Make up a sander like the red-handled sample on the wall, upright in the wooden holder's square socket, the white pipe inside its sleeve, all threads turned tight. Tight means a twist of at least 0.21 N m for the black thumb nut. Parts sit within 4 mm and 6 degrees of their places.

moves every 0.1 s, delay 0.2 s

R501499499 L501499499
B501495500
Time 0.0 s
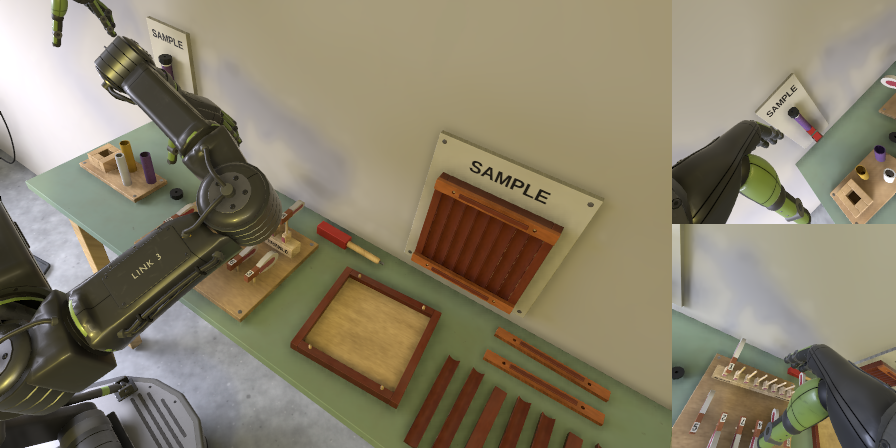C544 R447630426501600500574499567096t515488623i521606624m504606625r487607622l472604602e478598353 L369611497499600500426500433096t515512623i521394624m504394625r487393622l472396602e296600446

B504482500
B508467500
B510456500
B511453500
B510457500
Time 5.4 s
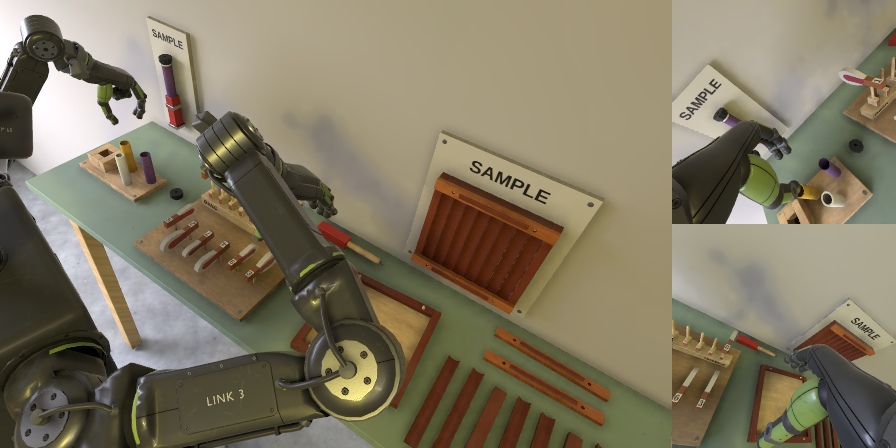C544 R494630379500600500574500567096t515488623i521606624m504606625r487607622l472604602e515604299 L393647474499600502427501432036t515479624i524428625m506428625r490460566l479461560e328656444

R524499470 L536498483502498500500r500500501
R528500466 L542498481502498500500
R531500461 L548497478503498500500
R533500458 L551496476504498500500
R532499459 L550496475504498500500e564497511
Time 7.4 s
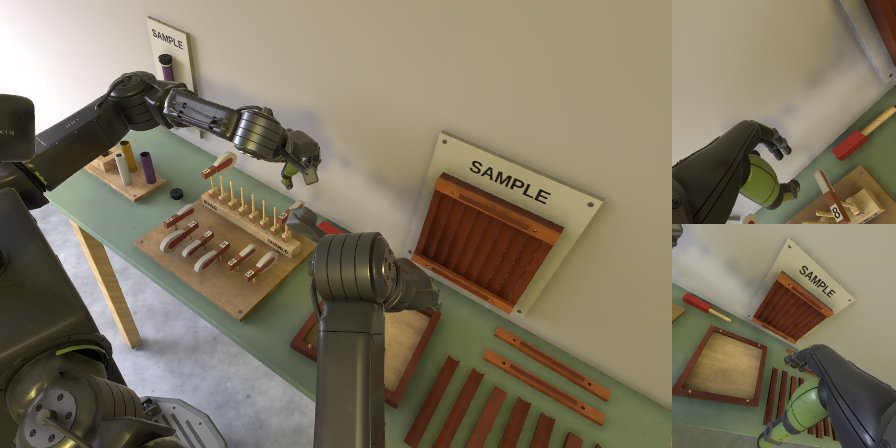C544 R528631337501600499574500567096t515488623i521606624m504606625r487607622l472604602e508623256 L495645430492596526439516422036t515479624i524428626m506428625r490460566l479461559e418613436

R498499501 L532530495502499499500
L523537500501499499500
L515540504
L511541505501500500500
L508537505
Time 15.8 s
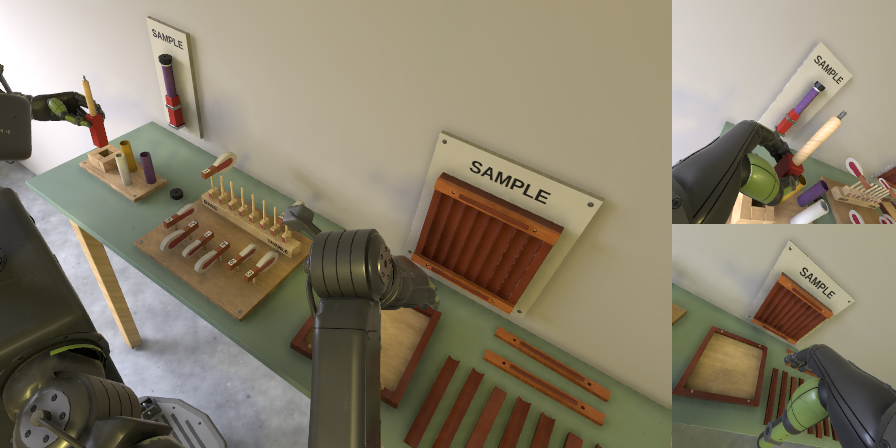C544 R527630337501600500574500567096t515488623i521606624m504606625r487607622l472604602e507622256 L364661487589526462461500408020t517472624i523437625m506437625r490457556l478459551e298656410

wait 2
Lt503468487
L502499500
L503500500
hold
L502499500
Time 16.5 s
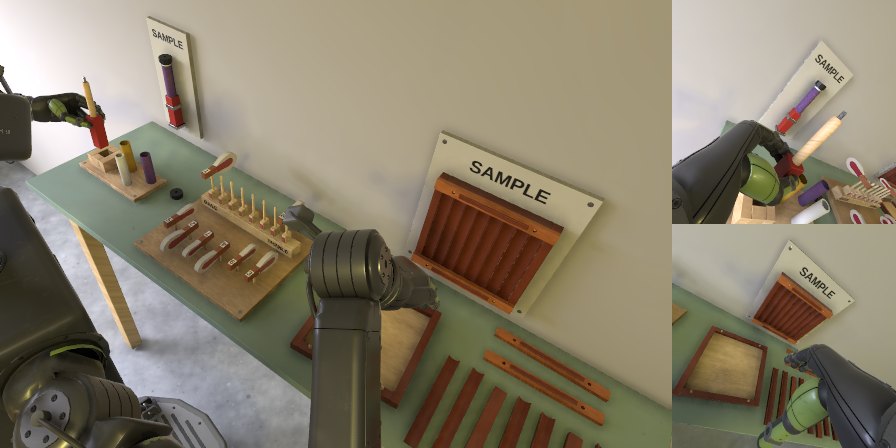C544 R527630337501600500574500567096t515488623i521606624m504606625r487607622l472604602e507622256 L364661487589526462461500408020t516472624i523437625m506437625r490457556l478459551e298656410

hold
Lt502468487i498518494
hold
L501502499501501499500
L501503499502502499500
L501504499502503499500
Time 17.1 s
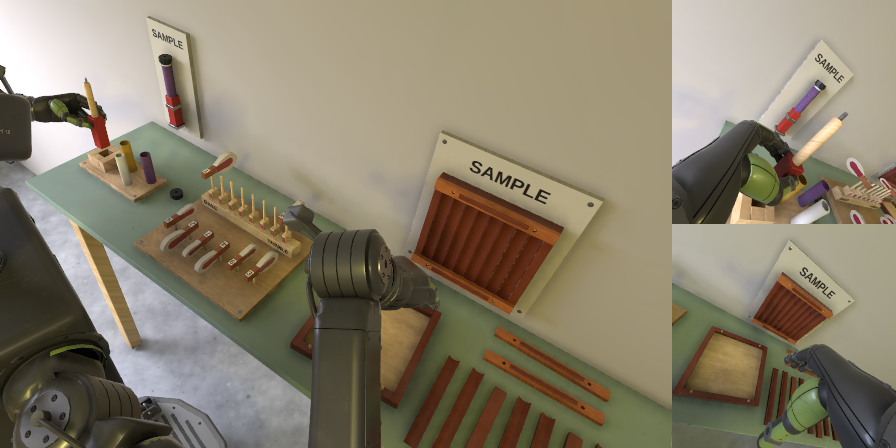C544 R527630337501600500574500567096t515488623i521606624m504606625r487607622l472604602e507622256 L365661487589526462461500408020t516472624i523437626m506437625r490457556l478459551e298656410

L501503499501503499500
L501504499501502499500e503506502
L501504499502502499500e505510503
L501504499502503499500e506511503
L501503499e504507502
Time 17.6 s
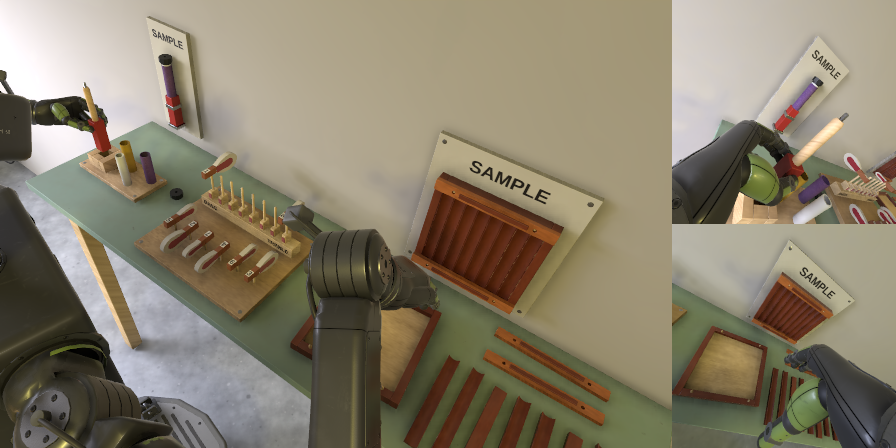C544 R527630337501600500574500567096t515488623i521606624m504606625r487607622l472604602e507622256 L365663487588525459457504410020t516472624i523437626m506437625r490457556l478459551e299658411

L501504499
L501504499
L501504500
L501504500
L501504500
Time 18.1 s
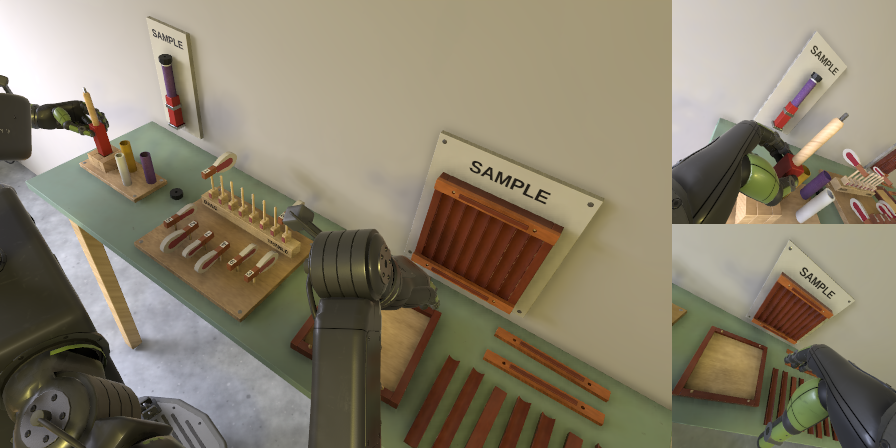C544 R528630337501600500574500567096t515488623i521606624m504606625r487607622l472604602e507622255 L365666486587525457455506411020t516472624i523437626m506437625r490457556l478459551e301662412

L501504500t501468487
L501504500
L500504500
L500504500
L501504500
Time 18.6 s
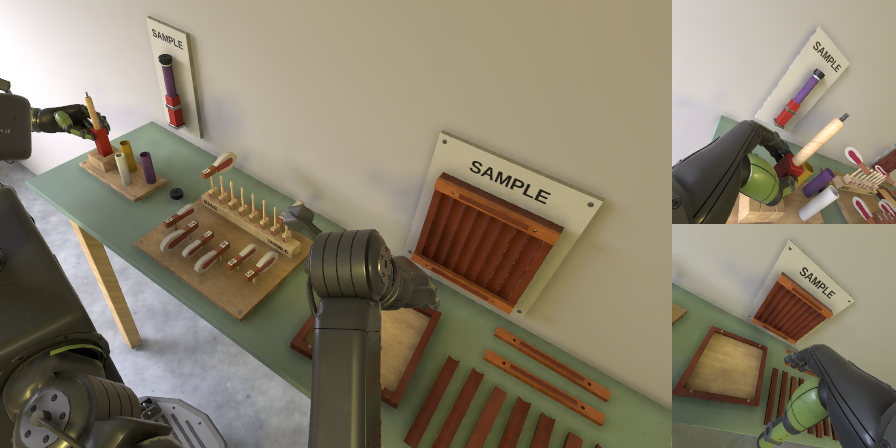C544 R527630337501600500574500567096t515488623i521606624m504606625r487607622l472604602e507622255 L365669486587525457455506411020t515472624i523437626m506437625r490457556l478459551e301662412

L501505500
L501505500
L501504500e502505499
L501503500501500500500e504508500
L500504500e504508500
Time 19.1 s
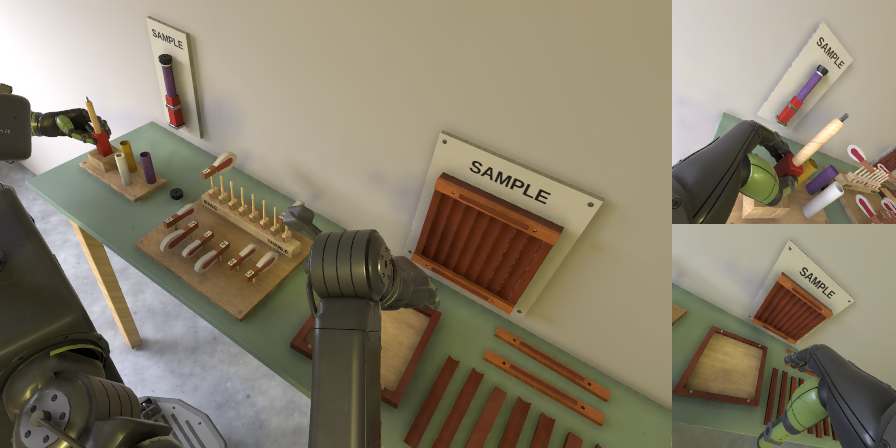C544 R528630337501600500574500567096t515488623i521606624m504606625r487607622l472604602e507622255 L365672486587525457455506411020t515472624i523437626m506437625r490457556l478459551e302663412

L501504500e504507501
L501505500
L501504500
hold
L501499500
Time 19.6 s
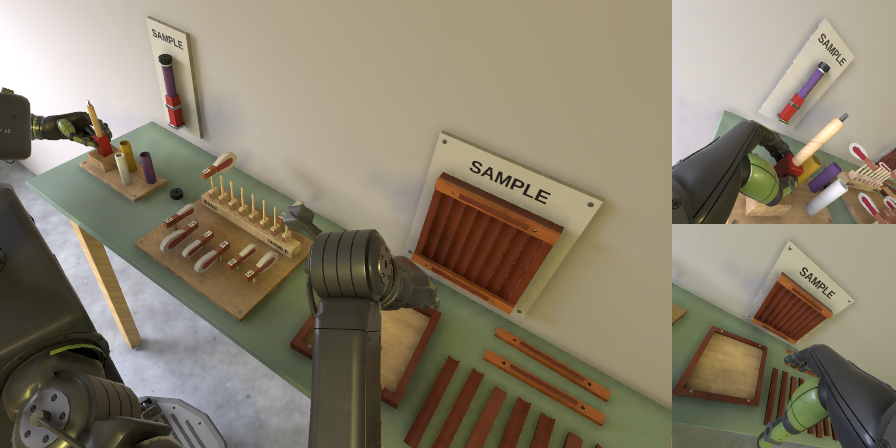C544 R528630337501600500574500567096t515488623i521606624m504606625r487607622l472604602e507622255 L365674486587525457455506411020t515472624i523437626m506437625r490457556l478459551e304667412

hold
hold
hold
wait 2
Lt501472490i498515495m499512495
Lt500488497i500506498m500505498
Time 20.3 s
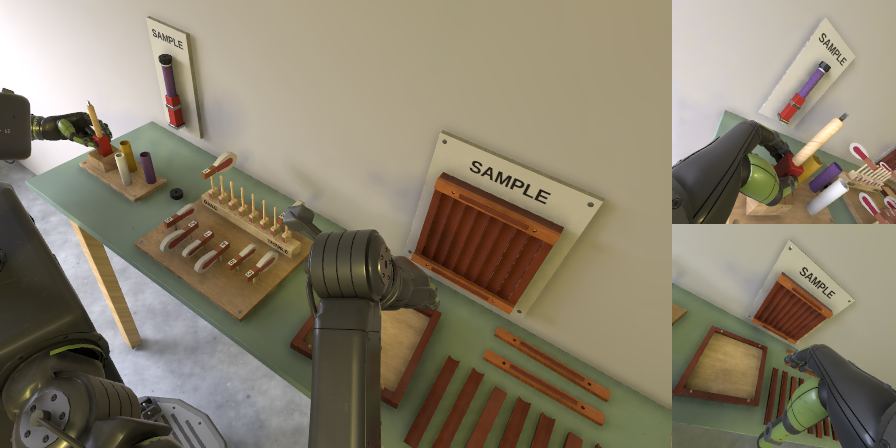C544 R528630337501600500574500567096t515488623i521606624m504606625r487607622l472604602e507622255 L365674486587525457455506411020t515472624i523437626m506437625r490457556l478459551e304667412

Lt500501500i500499500m500499500
L499499501t500502500i500497500m500497500
L494497503t500504500i499495500m500496500
L487493507500500501500t500508500i500490500m500491500r500501504l500500502
L482483510502501503500t500506500i500492500m500493500l500501503
L481472510504501507500t499502500i500496500r500502507l501502506
L489458506506501512500
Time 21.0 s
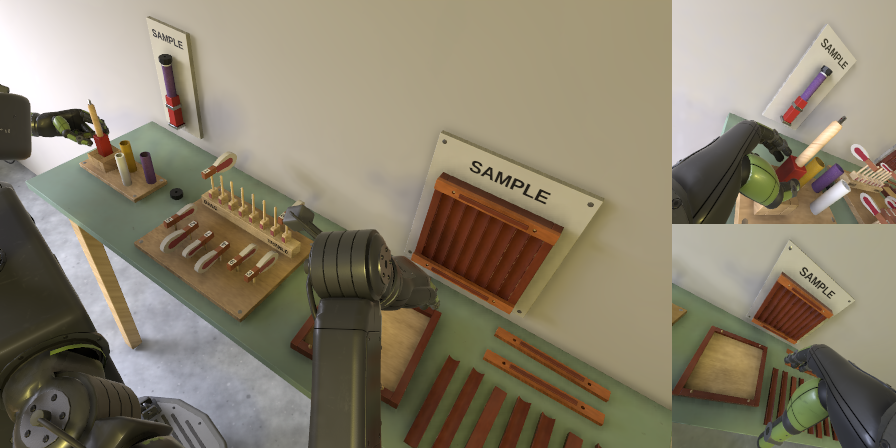C544 R528630337501600500574500567096t515488623i521606624m504606625r487607622l472604602e507622255 L361672488587526457455506411036t516480624i523428626m506429625r490458558l478459552e304666413

L499448501509501517500r500500503l500500503
L505443498511501519500r500500502l500500502
L507444496511501520500r500500502l500500502
L512450491511501521500
L519458485511501521500r500500501
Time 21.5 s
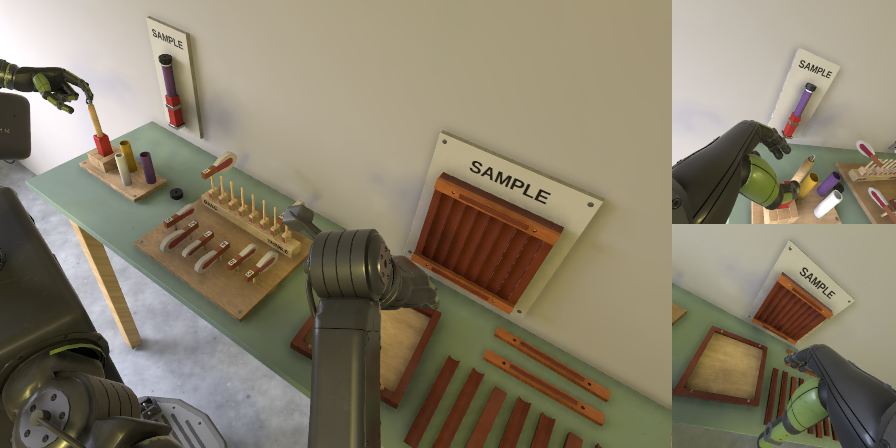C544 R527630337501600500574500567096t515488623i521606624m504606625r487607622l472604602e507622255 L356648490575555462452506413038t515480624i523426626m506427625r490459564l479461558e301652418

L529472476511501520500e504490509
L537487469511501520500e503494506
L539505467512502521500e500497501
L537520468512502521500
L533532472511501520500
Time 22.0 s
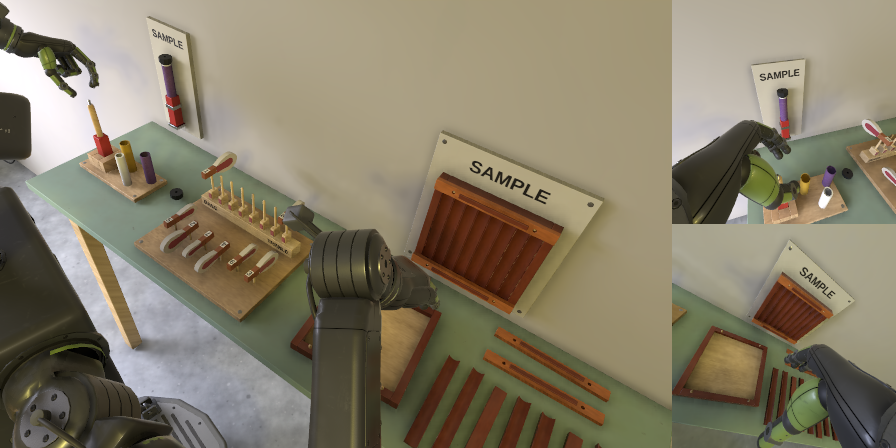C544 R528630337501600499574500567096t515488623i521606624m504606625r487607622l472604602e507622255 L369635480546586476449504414038t515480624i523426626m506427625r490459566l479461559e302643423

L528539476510501519500
L523541480509502518500
L519539484508502516500
L512531490507501512500e503497505
L505522495505501508500
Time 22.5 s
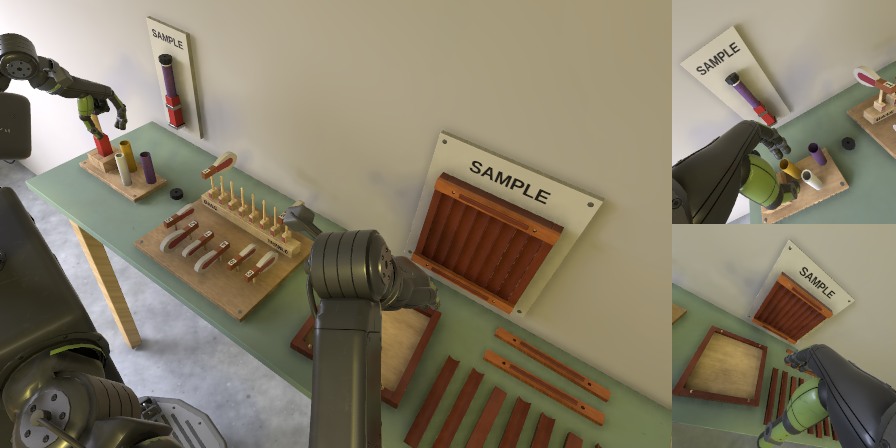C544 R528630337501600500574500567096t515488623i521606624m504606625r487607622l472604602e507622255 L383654467510599494446501416038t515480624i523426626m506427625r490459566l479461559e302640423

L501511499502500504500
hold
hold
hold
hold
hold
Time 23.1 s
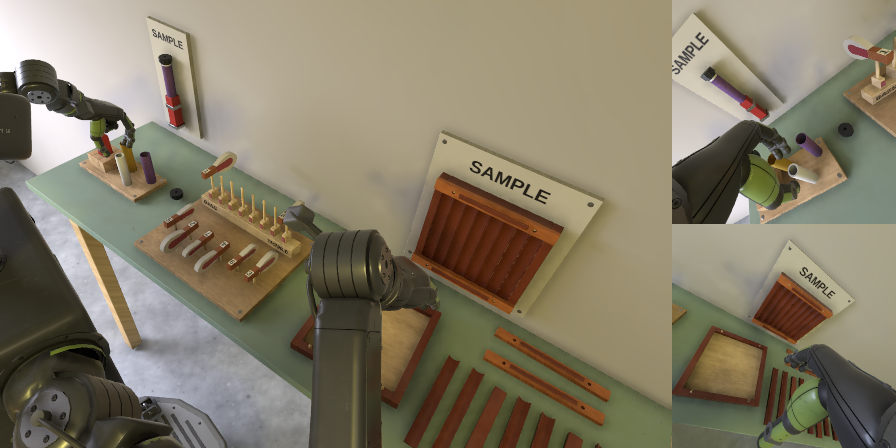C544 R528630337501600500574500567096t515488623i521606624m504606625r487607622l472604602e507622255 L384662466500600500445500416038t515480624i523426626m506427625r490459566l479461559e302639424

L500500500
hold
L500500500
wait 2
L500504501
L499509502
L499512502
L500514501
L500513501
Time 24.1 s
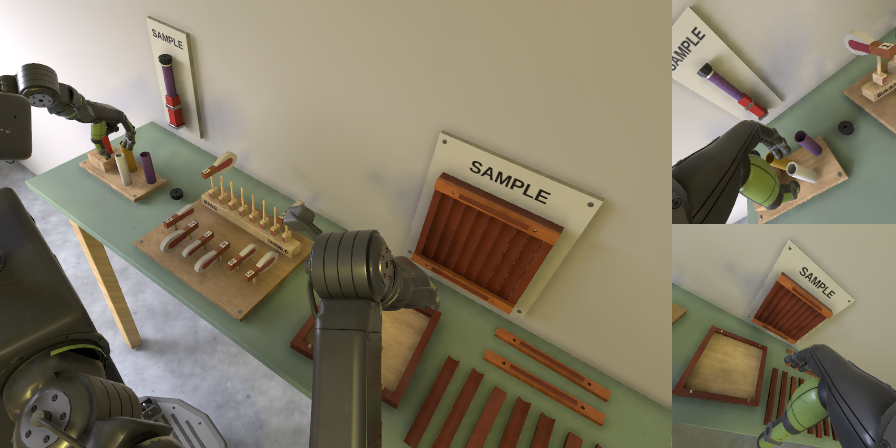C544 R528630337501600500574500567096t515488623i521606624m504606625r487607622l472604602e507622255 L384665466500600500445500416038t515480624i523426626m506427625r490459566l479461559e302639423

L500510500
L501505500
hold
hold
hold
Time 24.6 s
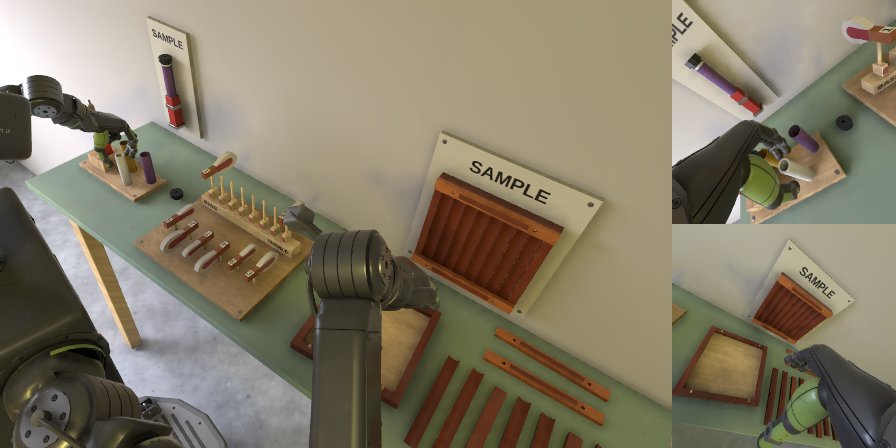C544 R528630337501600500574500567096t515488623i521606624m504606625r487607622l472604602e507622255 L384670467500600500445500416038t515480624i523426626m506427625r490459566l479461559e301639422

Lt500495500i501506500m500505500
hold
L500500500t500495500i500506499m500505500
Lt500496500i500507499m500505500
Lt500496500m500505500
Lt500496500i500504500m500505500
Lt500496500i500503500m500505500
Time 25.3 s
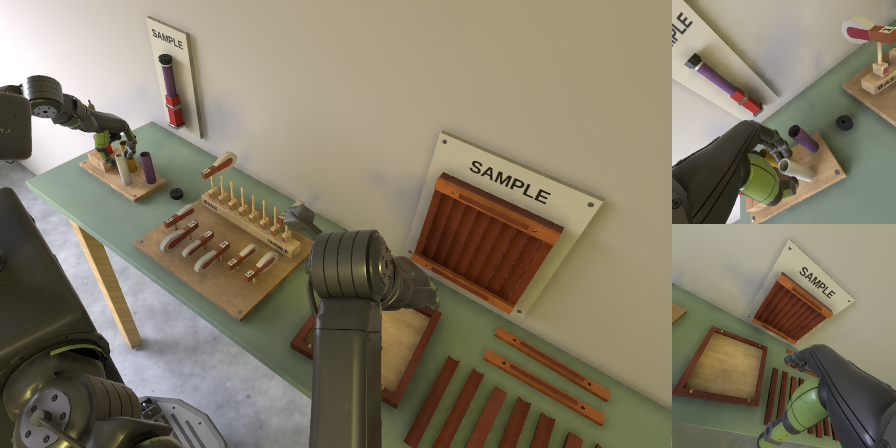C544 R528630337501600500574500567096t515488623i521606624m504606625r487607622l472604602e507622255 L384670467500600500445500416025t515474624i524434625m506433625r490459566l479461559e301639422

Lt500496500i500504500m500505500
Lt500498500i500504500m500505500
Li499500500m500501500
Lt501491498i499502499m500502499
Lt501485495i499505498m500505497r500500497l500500497
